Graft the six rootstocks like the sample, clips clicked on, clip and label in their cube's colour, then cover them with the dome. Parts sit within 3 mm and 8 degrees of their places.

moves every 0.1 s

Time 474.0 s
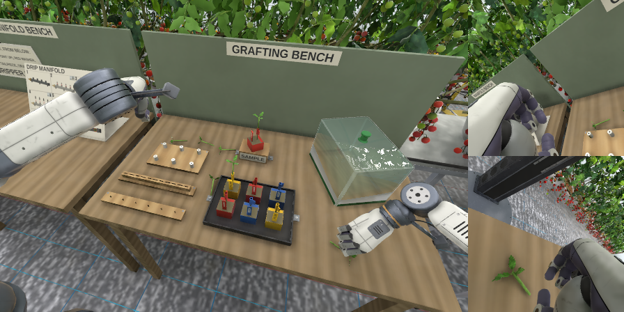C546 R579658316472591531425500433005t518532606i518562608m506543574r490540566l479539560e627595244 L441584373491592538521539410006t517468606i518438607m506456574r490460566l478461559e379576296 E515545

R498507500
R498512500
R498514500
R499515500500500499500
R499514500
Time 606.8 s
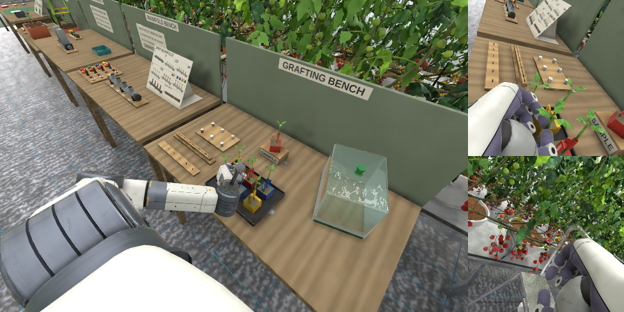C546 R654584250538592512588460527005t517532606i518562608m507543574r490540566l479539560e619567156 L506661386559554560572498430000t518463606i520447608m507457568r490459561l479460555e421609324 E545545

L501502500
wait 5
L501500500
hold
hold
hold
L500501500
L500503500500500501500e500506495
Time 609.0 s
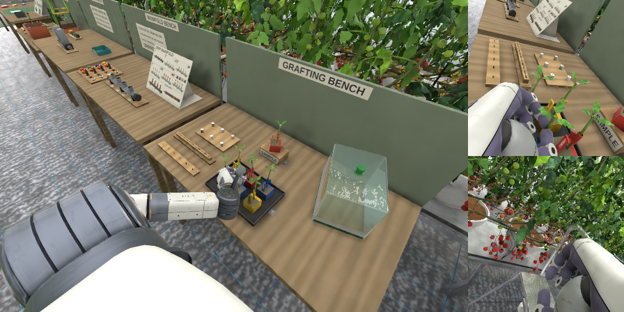C546 R654584250538592512588460527005t517532606i518562608m507543574r490540566l479539560e619567156 L506666386559555560572498430000t518463606i520447608m507457568r490459561l479460555e422617316 E545545

L500503500e501505494
L500502500
hold
hold
Lt501499500
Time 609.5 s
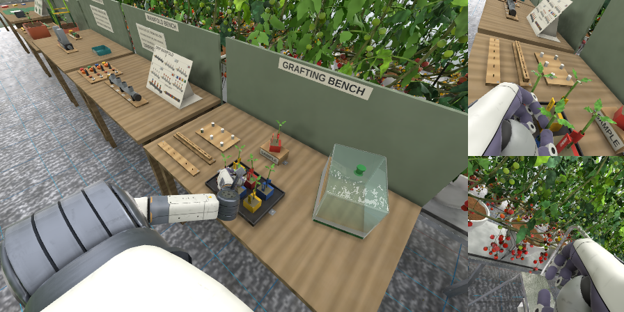C546 R654584250538592512588460527005t517532606i518562608m507543574r490540566l479539560e619567156 L506667386559555560572498431000t518463606i520447608m507457568r490459561l479460555e422618315 E545545

Lt500499500i500501500
Lt500501500i500499500
Lt500503500i500497500
Lt500505500i500495500
Lt500507501i499492500m500500503r500500502l500500502
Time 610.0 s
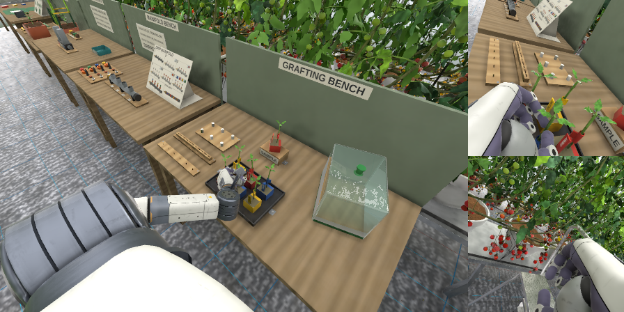C546 R654584250538592512588460527005t517532606i518562608m507543574r490540566l479539560e619567156 L506666386559555560572499431000t518466607i520444608m507457568r490459561l479460555e422618315 E545545

Lt500502500m500500504
Li499496500m500500504
L499499498i499499500m499500503r499500502l500500502
L492496491e491501488
L483493482r500500502e481502475
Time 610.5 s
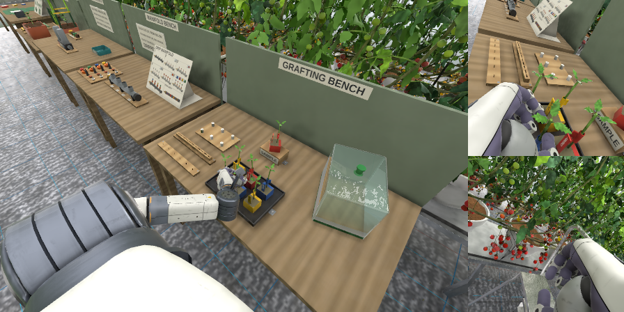C546 R654584250538592512588460527005t517532606i518562608m507543574r490540566l479539560e619567156 L505666385559555560572499431006t518468607i518438608m506457573r490459564l478460558e421618313 E545545

L472488471l500501501e470501461
L465482464501501501500r500501501e464497453
L467473466501504505500r500501501e464491457
L478465474502508511500e470485472
L494456486503512516500e478477501
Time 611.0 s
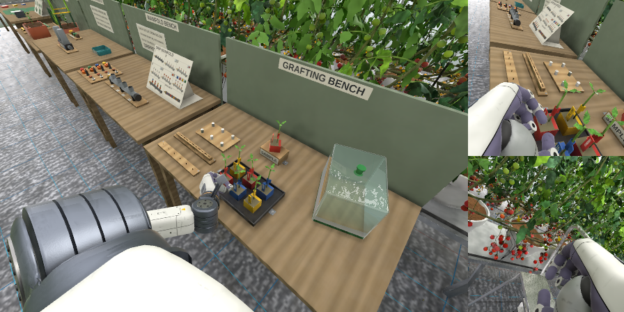C545 R654584250538592512588460527005t517532606i518562608m507543574r490540566l479539560e620567156 L492656371558558557568503427006t518468607i518438608m506457574r490460566l478461559e406615296 E545545

L507448496503515520500l501500500e485469527
L518442506503517522500e494465547
L524438510503517523500e504464555
L528437513503517524500e512465557
L530436514503517523500e519461558
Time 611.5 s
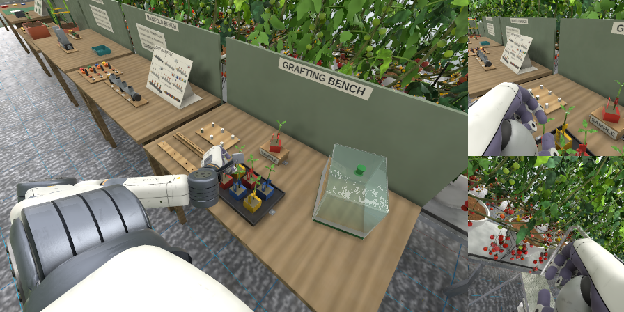C546 R654584250538592511588460527005t517532606i518562608m507543574r490540566l479539560e619567156 L499629371548575546541528413006t518468607i518438608m506457574r490460566l479461559e404599316 E545545

L531437515503517523500e523465553
L531440515503516522500e528475544
L531441515503516522500
L531443515503517522500
L529446515503517522500
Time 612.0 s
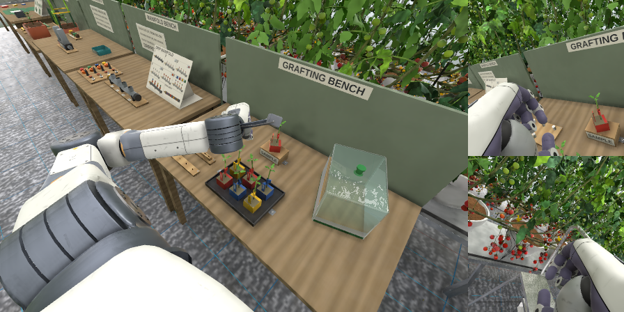C546 R654584250538592511588460527005t517532606i518562608m507543574r490540566l479539560e619567156 L513601378528587539503540408006t518468607i518438608m506457574r490460566l479461559e418589337 E545545

L527451513503516521500
L522461510503514518500
L516473507502511513500
L508485504501506508500
L503492502
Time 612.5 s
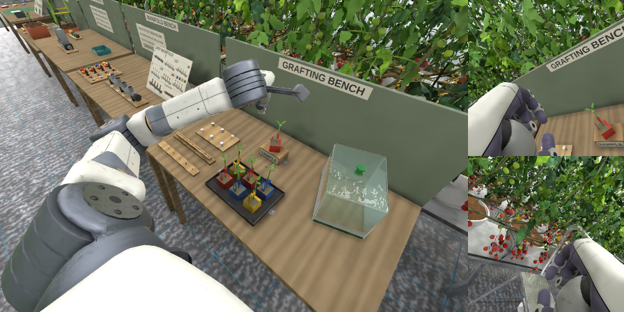C546 R654584250538592511588460527005t517532606i518562608m507543574r490540566l479539560e619567156 L521584383512592538474540412006t518468607i518438608m506457574r490460566l479461559e434587346 E545545

hold
hold
hold
hold
Rt500498503i500503505m500500503
Rt500488512i498514514m499502516
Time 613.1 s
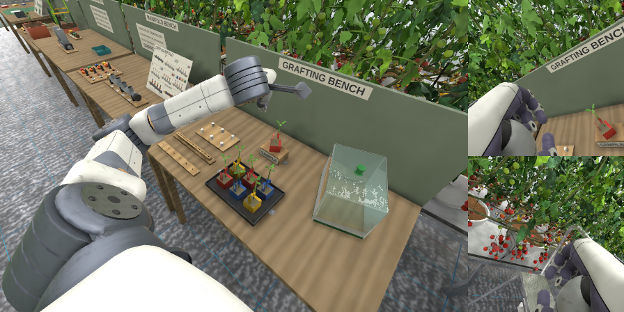C546 R654584250538592512588460527006t517532607i518563609m507543574r490540566l479539560e619567156 L522584383512592538473540412006t518468607i518438608m506457574r490460566l479461559e435587346 E545545

Rt501475518i502530517m498519539
Rt499463514i504533511m499552546
Ri505527502m501555533
Rt498482499i505513499m502540512
Rt498492498i503505499m501520500
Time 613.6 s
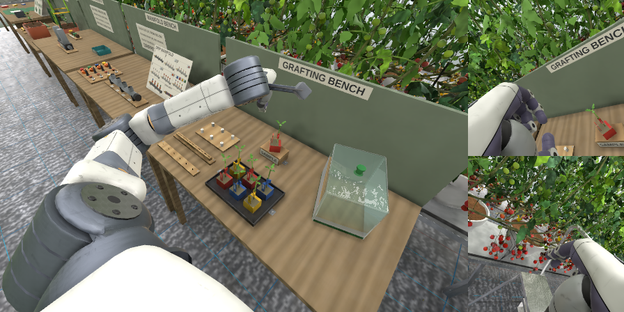C546 R654584250538592512588460527096t516491624i523605625m506600627r490540566l479539560e619567156 L522584383512592538473540412006t518468607i518438608m506457574r490460566l479461559e435587346 E545545

hold
Ri501501500
hold
B500503506
B500510520
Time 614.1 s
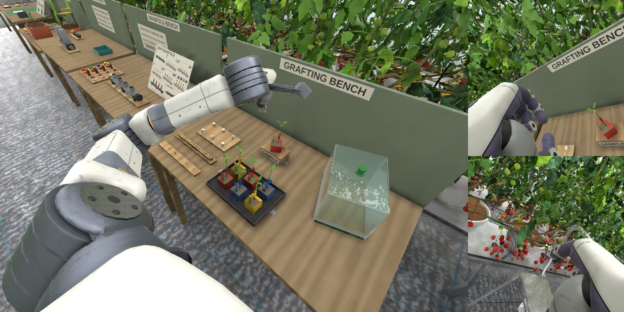C545 R654584250538592512588460527096t515488623i524605625m506607625r490540566l479539560e618567155 L522584383512592538473540412006t518468607i518438608m506457574r490460566l479461559e435587347 E545545

B500518536
B500525551
B501531562
B503534570
B505535572
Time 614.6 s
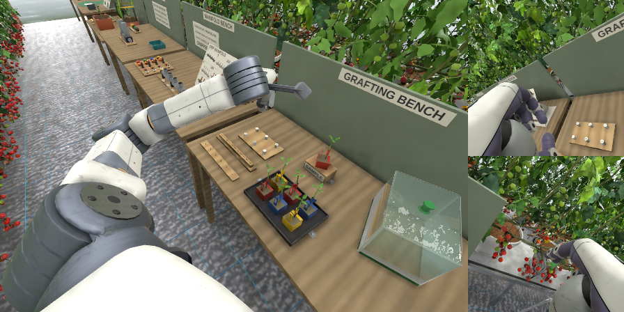C546 R654584250538592511588460527096t515488623i524605625m506607625r490540566l479539560e619567150 L522584383512592538474540412006t518468607i518438608m506457574r490460566l479461559e439587346 E545545

B507533570
B508530564
B507525554
B506518540
B504510524
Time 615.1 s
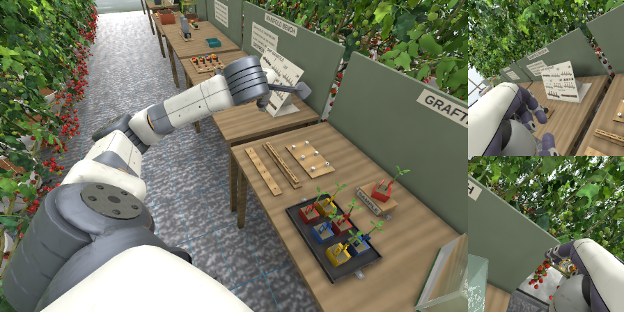C546 R654584250538592511588460527096t515488623i524604625m506607625r490540566l479539560e620567155 L522584383512592538474540412006t518468607i518438608m506457574r490460566l479461559e435587345 E545545

hold
hold
hold
hold
hold
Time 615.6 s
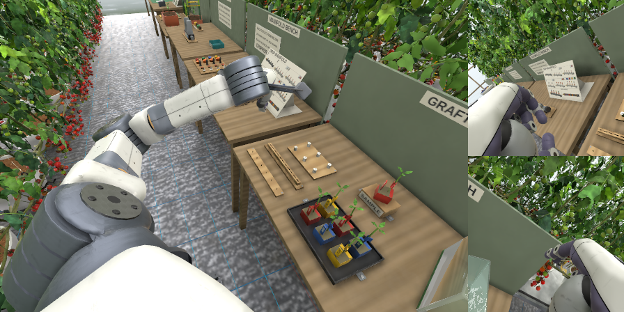C545 R654584250538592512588460527096t515488623i524604625m506607625r490540566l479539560e619567157 L522583383512592538473540412006t518468607i518438608m506457574r490460566l479461559e434587347 E545545

hold
hold
hold
hold
hold
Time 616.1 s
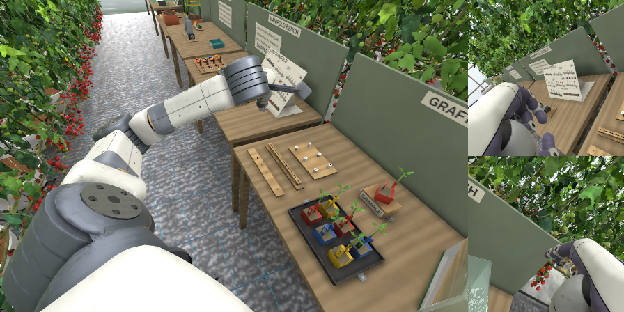C545 R654584250538592512588460527096t515488623i524604625m506607625r490540566l479539560e619567156 L522584383512592538473540412006t518468607i518438608m506457574r490460566l479461559e435587347 E545545

hold
E499500
E485500
E458500
E424500
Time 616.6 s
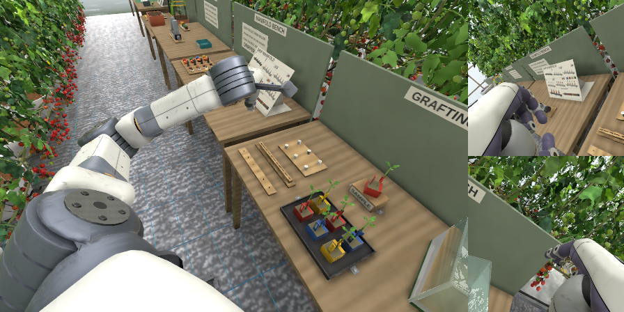C546 R651584264537592515585460535096t515488623i524604625m506607625r490540566l479539560e625567167 L508584384508592539481540410006t518468607i518438608m506457574r490460566l479461559e424587340 E540545

E392500
E370500
E362500
E370500
E393500
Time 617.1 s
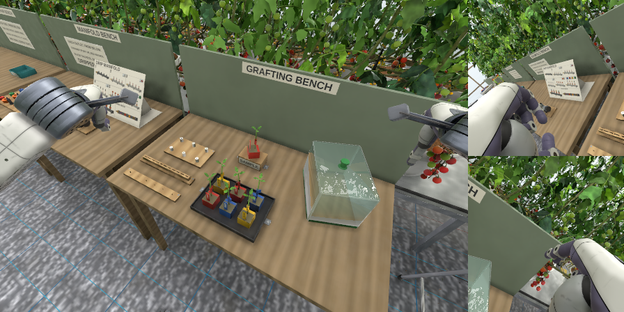C546 R598584349520592534546460579096t515488623i524604625m506607625r490540566l479539560e637567256 L411584357483592536540540418006t518468607i518438608m506457574r490460566l479461559e372587271 E502545

E427500
hold
hold
hold
hold
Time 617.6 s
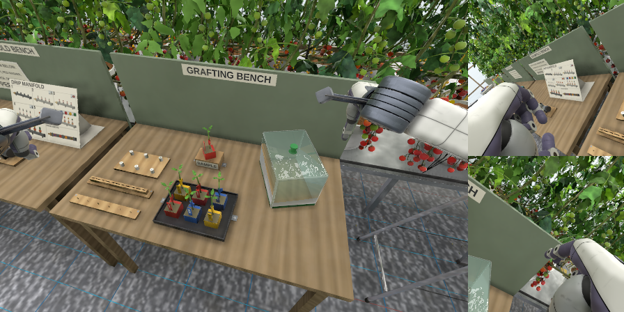C546 R573584366513592538530460587096t515488623i524604625m506607625r490540566l479539560e629567282 L388584337476592532555540427006t518468607i518438608m506457574r490460566l479461559e366587245 E491545

hold
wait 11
R497499507497501501500t500515501i500489500m500489500
R494500516495503503500t500516501i500488500m500488500
R489512528492504504500t500514501i500488500m500488500
R486528536490505504500t500512500i500488500m500488500
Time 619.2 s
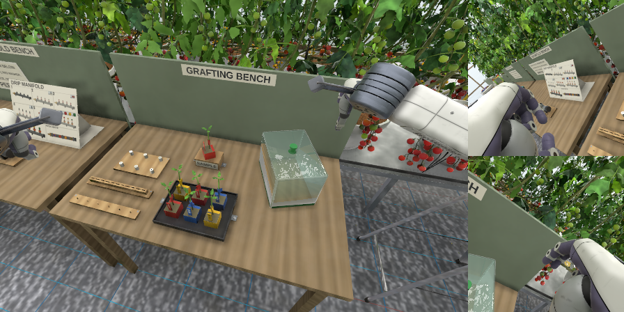C545 R570587373511595530535468588073t515504624i524591625m506593625r490540566l479539560e625569289 L388584337476592532555540427006t518468607i518438608m506457574r490460566l479461559e366587246 E491545

R483542542489505505500t500513500i500487500m500488500
R483548542490506505500t500506500i500488500m500488500
R483550541490506505500t500504500i500495500m500494500
R484551540490505504500t500503500i500497500m500495500e464516529
R485552539490505504500t500503500m500496500e463515526
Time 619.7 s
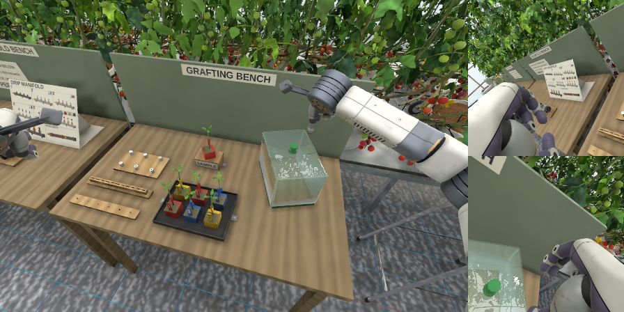C546 R562610392505599511544487589048t515515625i524578625m506580625r490540566l479539560e609579304 L388584337476592532555540427006t518468607i518438608m506457574r490460566l479461559e366587246 E491545

R486551537491505504500t500501500i500498500m500499500e463514523
R488548530493505504500t500503500i500497500m500498500r500501498l500501498e466515518
R492542522494504503500t500501500i500501500r500501500l501500500e472512513
R496534513496502502500i500501500r500500501
R498525507l500500501
